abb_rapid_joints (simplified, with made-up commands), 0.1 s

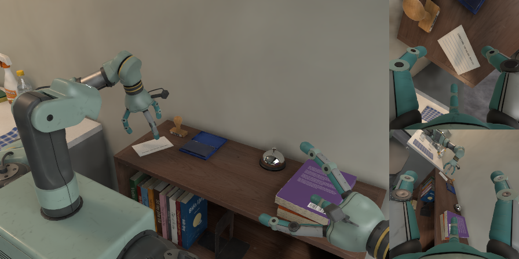R joints 63 116 -57 123 -10 70 145, 288 -317 265, 35 93 -7, 90 -31 32, 142, tips 0 -82 147, 71 41 147, -71 41 147. L joints 91 48 -70 93 -136 123 -115, 563 286 76, 21 -8 -97, -43 -90 -2, 115, tips 0 65 147, 56 -33 147, -56 -33 147. Torso joints 419. Camera -230 -449 689, 71 49 -51, 56 -83 -2
T_ROB_R: MoveAbsJ [63.4,116.4,-57.1,122.8,-10.3,70.3,145.2], v10, fine, tool0;
T_ROB_R: g_MoveTo 142.1;
T_ROB_R: Set_thumb [0.0,-81.8,146.7];
T_ROB_R: Set_index [70.7,40.8,146.7];
T_ROB_R: Set_middle [-70.7,40.8,146.7];
T_ROB_L: MoveAbsJ [90.8,47.9,-69.6,92.8,-136.3,122.7,-114.6], v10, fine, tool0;
T_ROB_L: g_MoveTo 114.6;
T_ROB_L: Set_thumb [0.0,65.3,147.0];
T_ROB_L: Set_index [56.5,-32.8,146.8];
T_ROB_L: Set_middle [-56.5,-32.8,146.8];
Set_torso [418.6];

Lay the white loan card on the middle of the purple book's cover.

T_ROB_R: MoveAbsJ [63.6,116.6,-57.2,122.9,-10.2,70.4,145.1], v10, fine, tool0;
T_ROB_L: MoveAbsJ [92.3,42.0,-77.4,81.1,-136.1,126.1,-121.4], v500, fine, tool0;
T_ROB_L: g_MoveTo 115.1;
T_ROB_L: Set_thumb [0.0,66.1,147.0];
T_ROB_L: Set_index [56.7,-32.9,146.4];
T_ROB_L: Set_middle [-56.7,-32.9,146.4];
